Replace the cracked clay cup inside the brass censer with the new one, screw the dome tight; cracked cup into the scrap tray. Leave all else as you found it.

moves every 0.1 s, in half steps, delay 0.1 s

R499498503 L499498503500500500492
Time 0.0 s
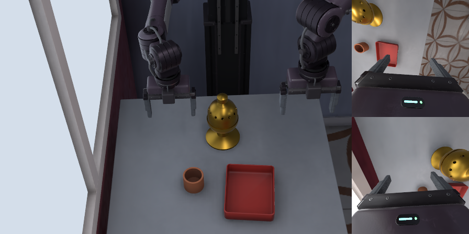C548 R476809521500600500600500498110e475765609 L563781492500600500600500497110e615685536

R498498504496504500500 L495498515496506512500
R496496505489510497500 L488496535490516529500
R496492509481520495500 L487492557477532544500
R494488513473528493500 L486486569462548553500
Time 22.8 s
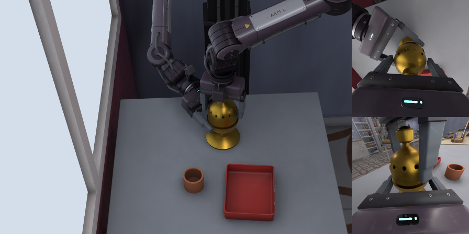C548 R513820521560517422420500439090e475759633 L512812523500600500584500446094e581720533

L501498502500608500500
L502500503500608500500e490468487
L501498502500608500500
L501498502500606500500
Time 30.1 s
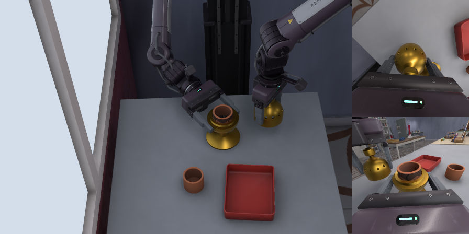C548 R513820521560517422421500439090e475759633 L545825528500600500435500424083e601708533

L504544502e501544513
L501528502e499530510
L499520503498500501516e496516505
L499510503
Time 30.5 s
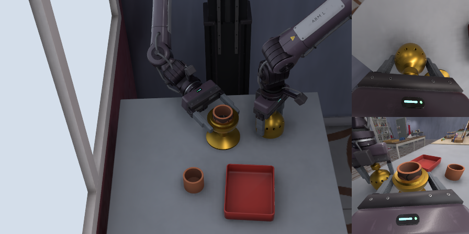C548 R513820521560517422421500439090e475759633 L547835528500600500434500425083e601715535

L499502503500500500500
hold
hold
L501500502
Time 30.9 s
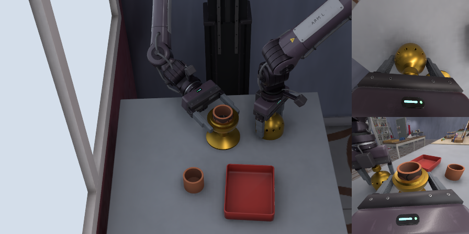C548 R513820521560517422421500439090e475759633 L546835528500600500434500425092e601715535

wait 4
L499498503
hold
L498498501
hold
hold
L499476503
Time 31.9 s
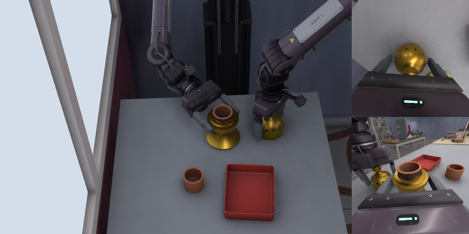C548 R513820521560517422421500439090e475759633 L546835528500600500434500425099e601715535

L499452503
L501440502
L501434502
L499430503
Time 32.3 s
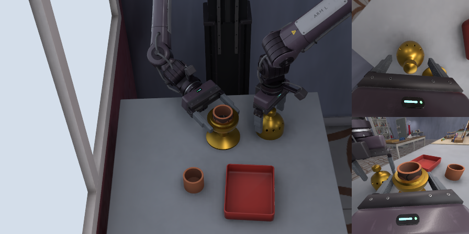C548 R513820521560517422421500439090e475759633 L546827528500600500434500425099e604710534

L499432503500506500500
L490438499495526503500e506456494
L479446496489546504475
L466454497486558504500
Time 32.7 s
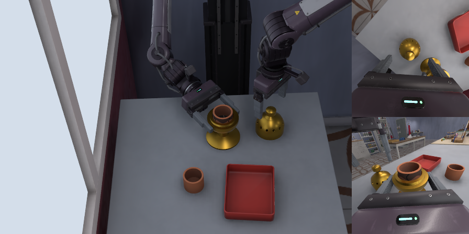C548 R513820521560517422421500439090e475759633 L545811528498600497424496435099e608699533

L456460496485560502500
L446466492482560501500
L442472493482560501500
L441480491481560500500e456478485
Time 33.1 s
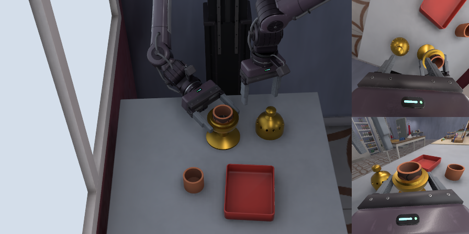C548 R513820521560517422421500439090e475759633 L534803526493599486403490476074e601694531

L441486491482558497500e447480485
L439494492481558495500e442486486
L439502492479558496500e443490490
Re495502499 L442514493478556495500
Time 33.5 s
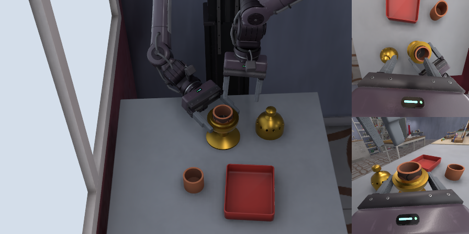C548 R513820521560517422420500439090e475759633 L523800524488597478402492517074e592691528

L450526495480548493500
L466540497488530496500
L484548500
L497540502e497538502
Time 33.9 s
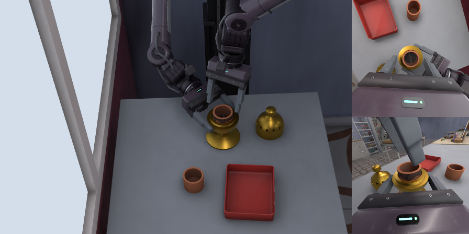C548 R513820521560517422420500439090e474759633 L512806522483594471413500550074e579692527

L502528503499498503476e509536504
L502514503
hold
hold
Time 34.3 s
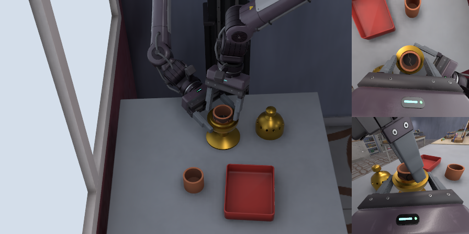C548 R513820521560517422420500439090e474759633 L511813522483594470413500550074e579699528

hold
hold
hold
hold
L501478502500500500493
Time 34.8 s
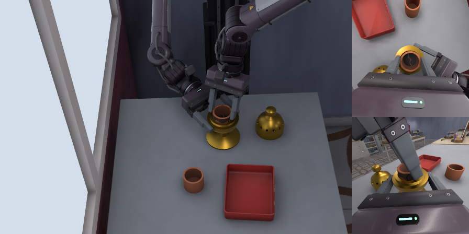C548 R513820521560517422420500439090e474759633 L511813522483594470413500550055e579699528

L501456502500500500504
L502444499
L503442493
L512448465499496498500
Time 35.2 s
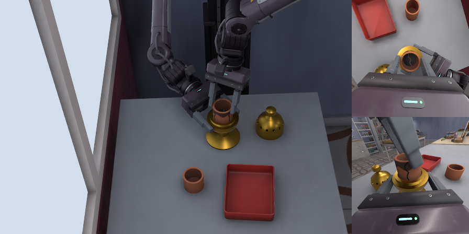C548 R513820521560517422420500439090e474759633 L511806522482594470413499550055e582694527

L521458434500492500500
L526476412500492500500
L530492403500492500500e520488502
L531506400500492500500e510498501
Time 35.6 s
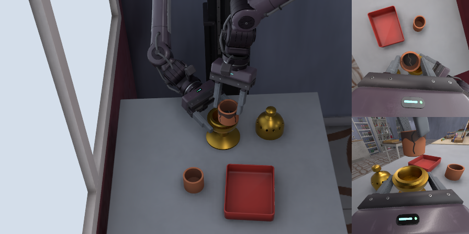C548 R513820521560517422420500439090e474759633 L516797506485594470411500545055e588687528

L529518401498492501500e502512499
Re502502496 L529530405498492501500e502536499
L528540411500492500500e501554502
L526554426500492500500e485558502
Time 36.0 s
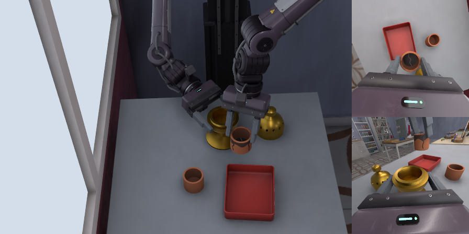C548 R513820521560517422420500439090e474759633 L523802483486594469408500540055e589694528

L520564444
L509556469497498499500
L503540489e488546507
L498520501
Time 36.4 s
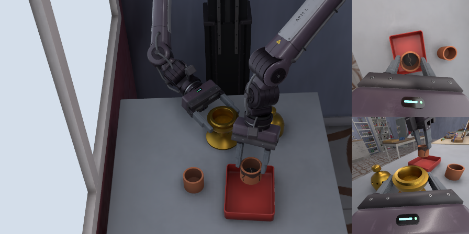C548 R513820521560517422420500439090e474759634 L526815472487594468407500537055e584705529

hold
hold
hold
hold
L499516503
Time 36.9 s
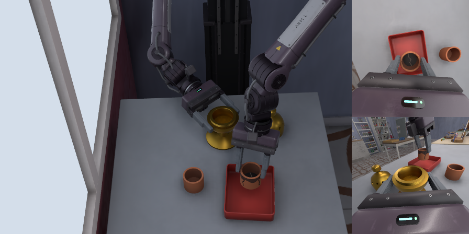C548 R513820521560517422420500439090e474759633 L526817472488594468407500537055e584706529

L501536502
L502540503
L499534503
L499526503
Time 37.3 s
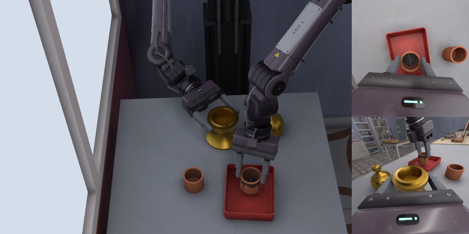C548 R513820521560517422420500439090e474759634 L526824472487594468407500537055e581712530

L502518503500500500519
hold
L500500504
hold
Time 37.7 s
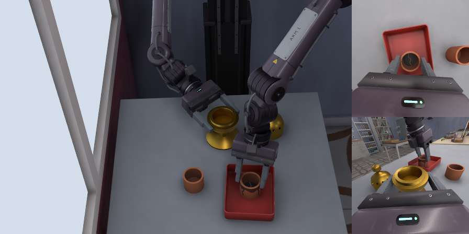C548 R513820521560517422420500439090e474759633 L526828472487594468407500537063e580714531

hold
L501498502
hold
hold
L499476503
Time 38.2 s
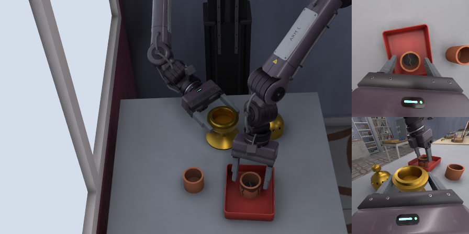C548 R513820521560517422420500439090e474759633 L526828472487594468407500537074e580714531

L495452503498504504506
L473434505490520511500
L446430511484536519500
L421442517478542525500
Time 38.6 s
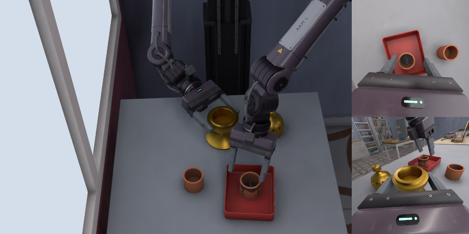C548 R513820521560517422420500439090e474759633 L522817473479591465412497547074e585708530

L406462522475542524500
L398478524472542524500e496526505
L396492525469540523500e484542508
L410510521471534522500e472554512
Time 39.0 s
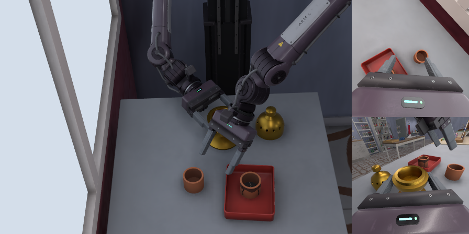C548 R513820521560517422420500439090e474759633 L498810478448575459435496576080e588709530

L427526518475526517500e469566519
L459534513487514510500e474558518
L485532507e480538514
L499518503498500501500
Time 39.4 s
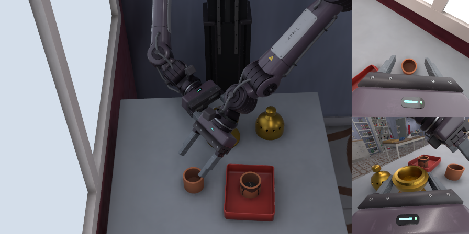C548 R513820521560517422420500439090e474759633 L488816480437566459445500583080e583718533

hold
hold
hold
L503514501
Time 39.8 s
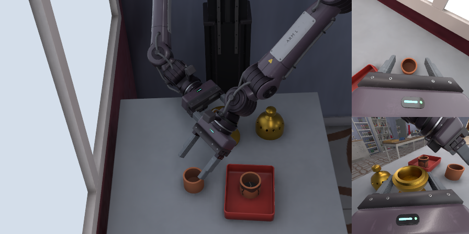C548 R513820521560517422420500439090e474759633 L488817480437566458445500583080e582720534

L505530501
L505536504
L502536503
L499530503
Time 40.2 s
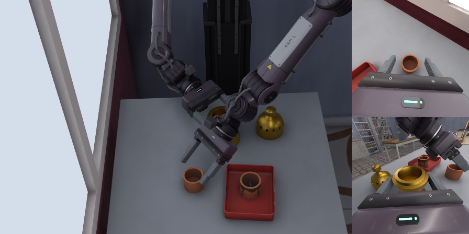C548 R513820521560517422420500439090e474759633 L488824480437566459445500583080e580724535

L501520502500500500471
L501508502
hold
hold
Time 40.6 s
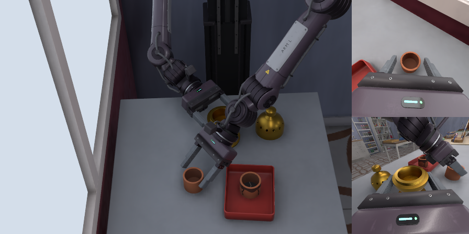C548 R513820521560517422420500439090e474759633 L488828480437566459445500583067e577728538

hold
L502498503500500500493
hold
L501498502
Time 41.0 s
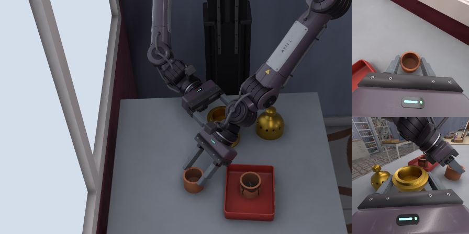C548 R513820521560517422420500439090e474759633 L488828480437566459445500584055e578728538

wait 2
L501476502
L503450505500498500500
L509426515
L516414530500498500500
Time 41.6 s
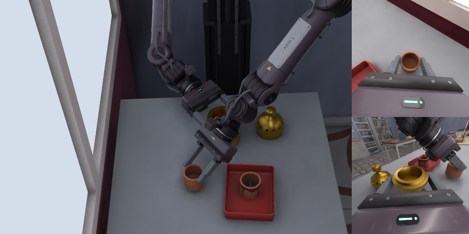C548 R513820521560517422420500439090e474759633 L489823480438566458444500583055e581724535

L523414547500498500500
L533422562500498500500
L539436572500498500500e566454500
L541450580500498500500e560462506
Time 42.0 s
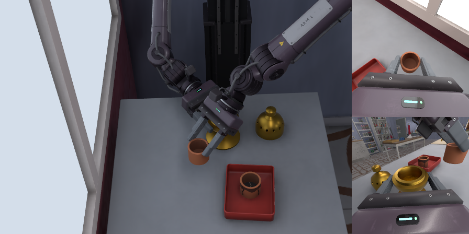C548 R513820521560517422420500439090e474759633 L494805490439566457443500582055e596712532

L543462586500496500500e560480515
L546472589e569504529
L546486589499498503500e566518535
L543502584499498503500e560532541
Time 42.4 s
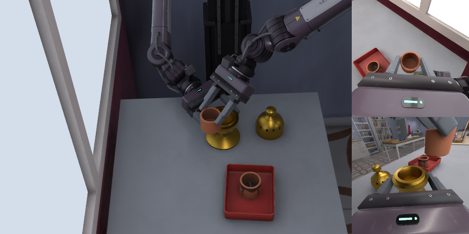C548 R513820521560517422420500439090e474759633 L505795510440566455441500581055e614708538

L532520565500498500500e539536535
L519530540e520536525
L508528516e509530518
L501520506e503522512
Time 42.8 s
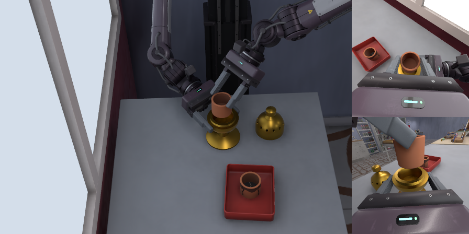C548 R513820521560517422420500439090e474759633 L511799522440566455440500580055e619714543

L499508503e501512506
L499502503e501504502
hold
hold
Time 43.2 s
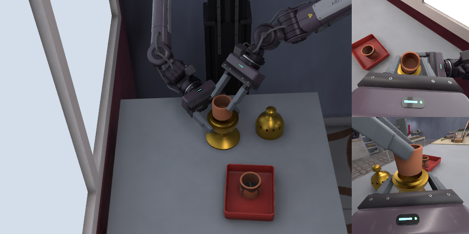C548 R513820521560517422420500439090e474759633 L511802522440566455440500580055e620718545

L499506503
L500514504
L500518504
L499520503
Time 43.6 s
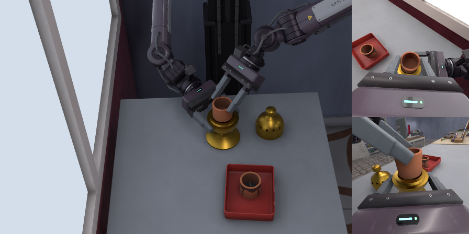C548 R513820521560517422420500439090e474759633 L511804522440566455440500580055e619718545

L499526503
L501530502
L501524502
L499516503500500500516
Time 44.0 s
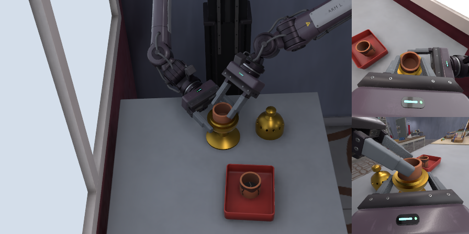C548 R513820521560517422420500439090e474759633 L511811522440566455440500580055e617722546

L499506503
hold
hold
hold
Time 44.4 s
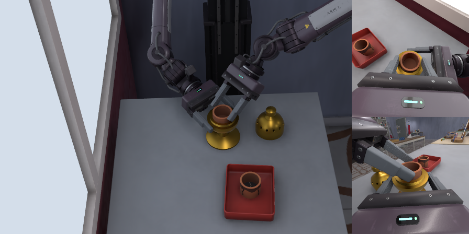C548 R513820521560517422420500440090e474759633 L511812523440566455440500580071e616723546

hold
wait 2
L501480502500498500500
L501462502505494501500
L507462503523482503500
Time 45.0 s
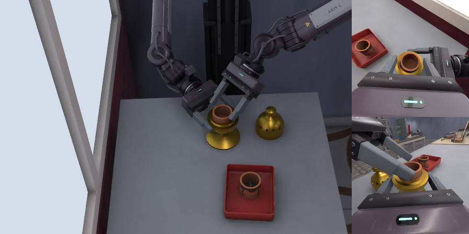C548 R513820521560517422420500440090e474759633 L511809523441566455439499579071e617722546

L515472505538468505531
L519478505543462505500
L525484506542460503500e514488503
L529486506542456503500
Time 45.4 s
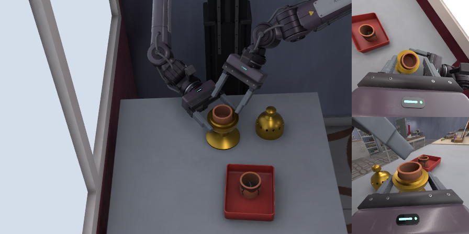C548 R513820521560517422420500440090e474759633 L515803523449577462420475555082e622718548

L532488507540454501500
L533492508539454500500
L535496507537454499500
L535498507536452497500
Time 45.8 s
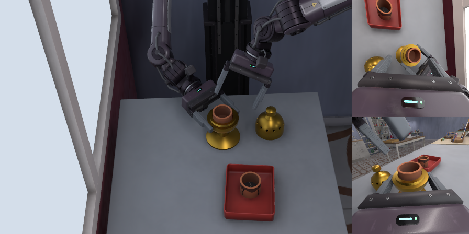C548 R513820521560517422420500440090e474759633 L523801524461587470408463515102e624718549

L535498507535450496500
L533500508532448495500
L536502509529448494500e487498489
L536502509528448492500
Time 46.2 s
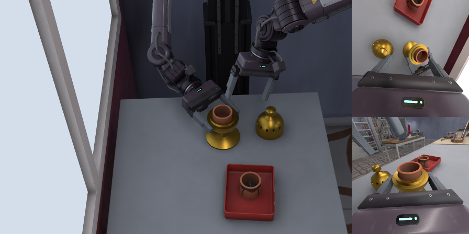C548 R513820521560517422420500440090e474759633 L529801525472593479409467476102e622719548

L535502507527446491500
L535504507524446490500
L535506507521446488500
L534508510520446486500e478494483
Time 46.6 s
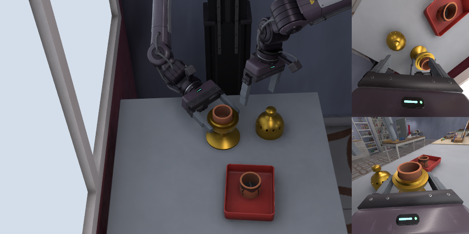C548 R513820521560517422420500440090e474759633 L538802527487599490429483432102e619720546

L533510508520446486500e476474472
L530514508515450486500e477464469
L527520507511458487500e478472476
L519526505507476491500e487492489
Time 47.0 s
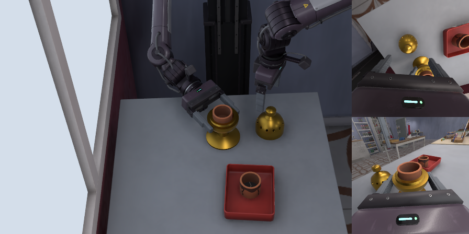C548 R513820521560517422420500440090e474759633 L545806528499600499458499409102e614714540

L511528503e496506500
L504518502
hold
hold
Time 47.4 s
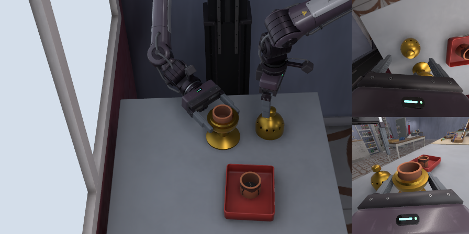C548 R513820521560517422420500440090e474759633 L546810528500600500461500408102e614715540

hold
L501522502
L504546502
L504562502
L501568502
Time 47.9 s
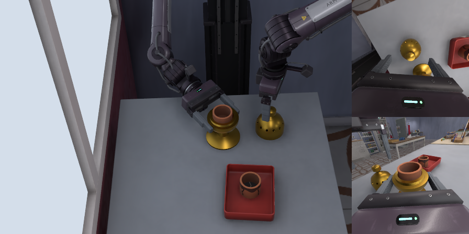C548 R513820521560517422420500440090e474759633 L547817528500600500461500408102e612719541

L501570502
L499566503
L499550503
L499532503498498501470
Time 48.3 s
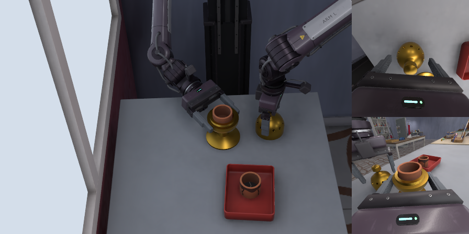C548 R513820521560517422420500440090e474759633 L547832528501600500461501408102e609725543

L501514502
L501504502500500500500
hold
hold
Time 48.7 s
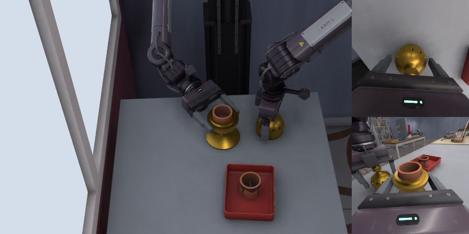C548 R513820521560517422420500440090e474759633 L547835528500600500461500408093e608726543

hold
hold
hold
L499482503500484500500e505492497
L498464501500468500500e510488497
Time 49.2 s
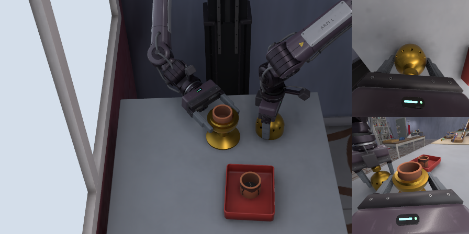C548 R513820521560517422420500440090e474759633 L547835528500600500461500408083e608726543

L496446500500454500500
L491436501500442500500
L484434500500436500500
L476436498500436500500
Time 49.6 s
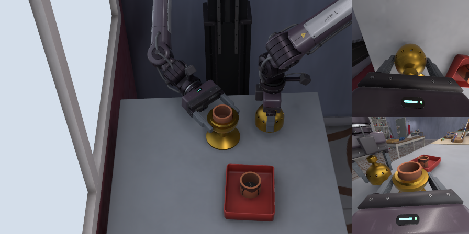C548 R513820521560517422420500440090e474759633 L546825528500600500494500400083e611724544

L467440499500436500500e479484480
L461444498500436500500e468464466
L457448495502436499500e457454460
L452452494502436499500e450450460
